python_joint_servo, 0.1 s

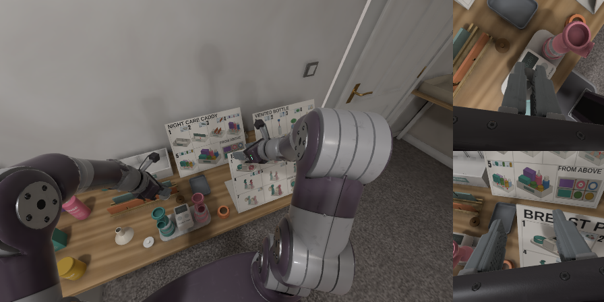R joints 33 -7 27 123 89 38 51, 443 -272 317, 73 26 -63, 34 -94 1, 58. L joints -9 6 27 107 47 32 85, 432 42 244, 20 -42 -89, -91 -42 0, 12. Torso joints 753. Base. Camera 17 -31 811, 65 -26 -71, -38 -93 0
right.servo_j([0.571, -0.121, 0.465, 2.139, 1.551, 0.659, 0.896])
right.gripper.move(0.058)
left.servo_j([-0.160, 0.100, 0.476, 1.876, 0.818, 0.553, 1.487])
left.gripper.move(0.012)
torso.move(0.753)
base.move(0.000, 0.000, 0.000)

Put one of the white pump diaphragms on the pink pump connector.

right.servo_j([0.572, -0.121, 0.465, 2.139, 1.551, 0.660, 0.895])
left.servo_j([-0.288, 0.051, 0.496, 1.929, 0.861, 0.520, 1.488])
left.gripper.move(0.009)
